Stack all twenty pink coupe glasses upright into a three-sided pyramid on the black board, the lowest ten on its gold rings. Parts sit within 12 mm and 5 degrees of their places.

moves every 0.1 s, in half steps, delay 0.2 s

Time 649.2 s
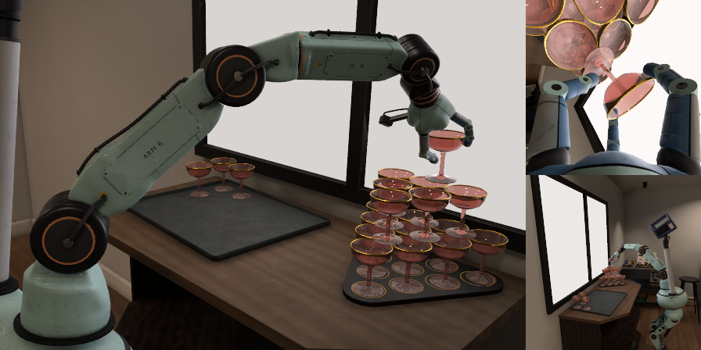C516 R599566530544576548552435556079t500468647i550526648m453527648e488525480

R508520509
R506522508
R505518506
R501512502
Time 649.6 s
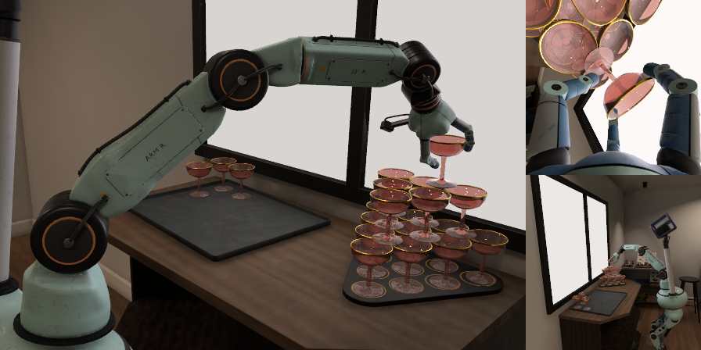C516 R601570532544576548552435556079t500468647i550526648m453527648e489527481

R500506500
hold
hold
hold
Ri505503500m494503500
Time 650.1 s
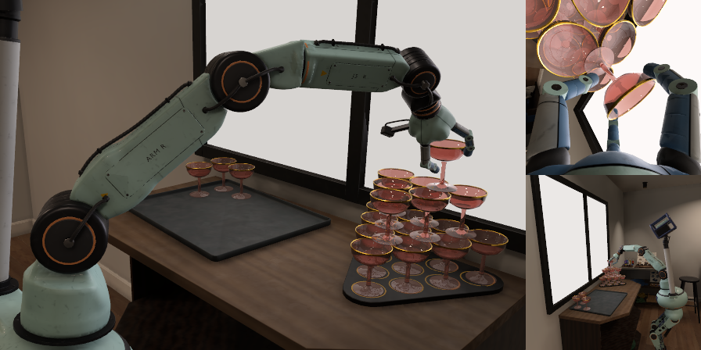C516 R601571532544576548551435556079t500468647i550526648m453527648e489527481

Ri506504499
Ri506503499m494503499
Ri506503499m494504499
Ri504503500m494504499
Ri503503500
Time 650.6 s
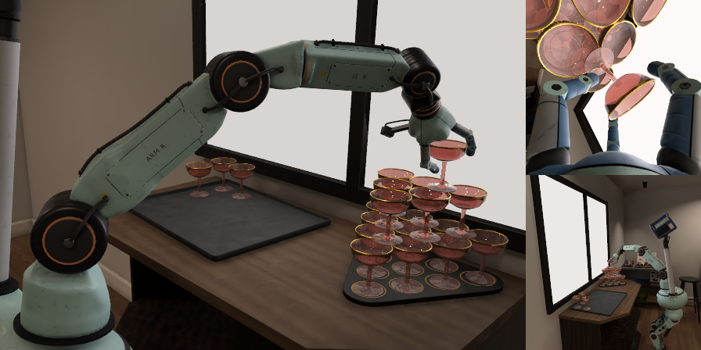C516 R601571532544576548551435556089t500468647i556530647m447530647e489527481

hold
hold
hold
R490494491
R479486479
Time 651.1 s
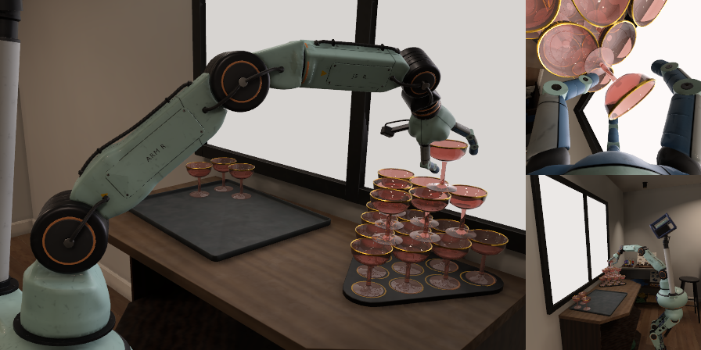C516 R601571532544576548551435556095t500468647i559533647m442533647e489527481

R469464470
R463446470
R448452493500496500500
R435468523502492499500i500501500
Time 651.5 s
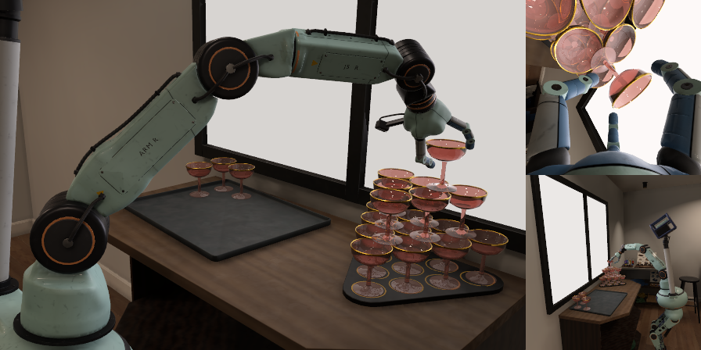C516 R594563526545576548551434556095t500468647i559533647m442533647e482520478

R425486549502490499500
R419500562502490499500
R420512572502488499500
R427520579502486499500
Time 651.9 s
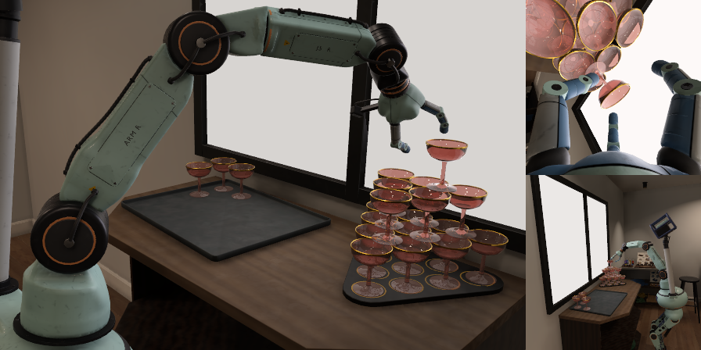C516 R579560535543574552547433557095t500468647i558533647m442533647e469510478

R434528583502484501500
R442534583500484500500
R447538587500484500500
R449540587500484500500
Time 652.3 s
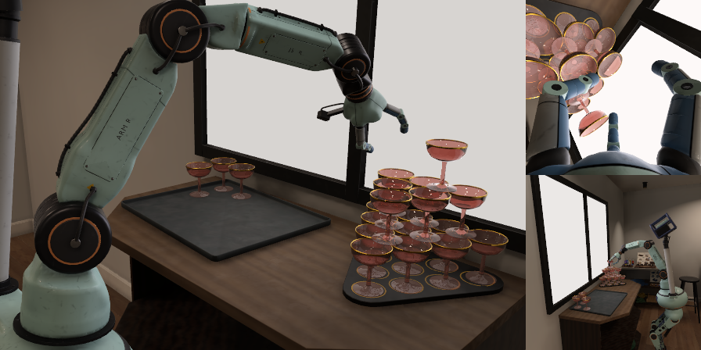C516 R563567556537573558538432562095t500468647i558533647m442533647e462507482

R447542587500482500500
R448542585502484501500
R448544585502484501500
R446544584500484500500
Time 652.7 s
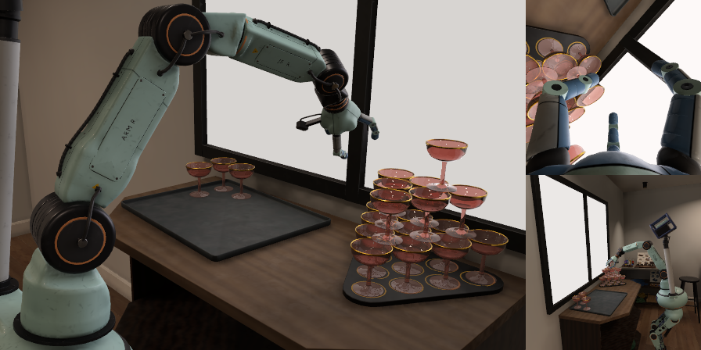C516 R553575573531573561532432566095t500468647i558533647m442533647e463510488

R446546584502484501500
R446546584502484501500
R447546582502484501500
R447544582502484501500
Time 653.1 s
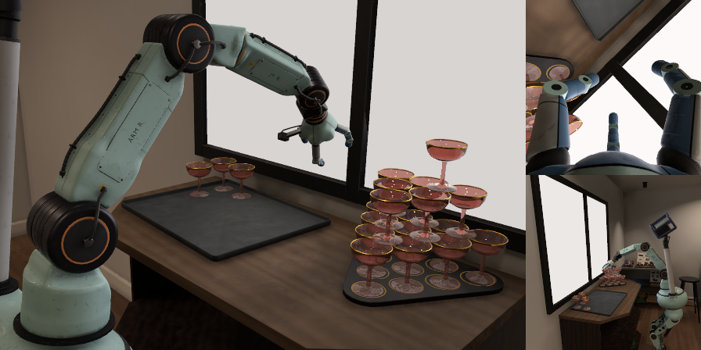C516 R539586594522573565523431569095t500468647i558533647m442533647e464514496

R447544582502484501500
R447546582502484499500
R448544585504484499500
R446544584504484499500
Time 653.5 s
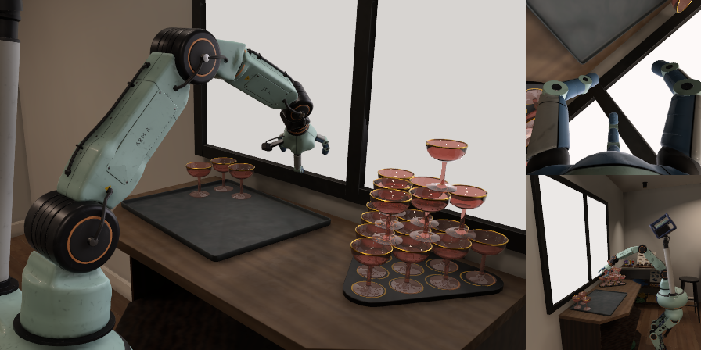C516 R529595610515572568515431571095t500468647i558533647m442533647e465520506

R448536578504486499500
R449528573504490499500
R459516553502494501500
R472508531502496501500
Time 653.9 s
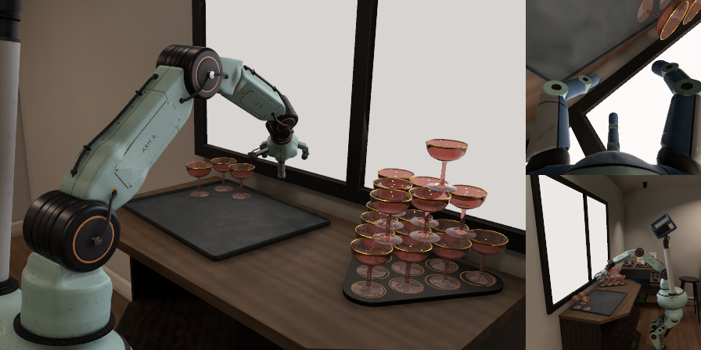C516 R517603627509570570508429570095t500468647i558533647m442533647e465529516

R487502515
hold
hold
hold
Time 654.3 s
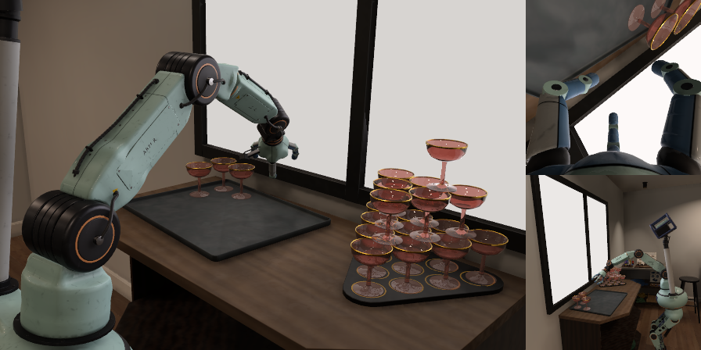C516 R513604632507570571507429570095t500468647i558533647m442533647e464531519

B500502500
B500506500
B500512500
B500518500
B500523501
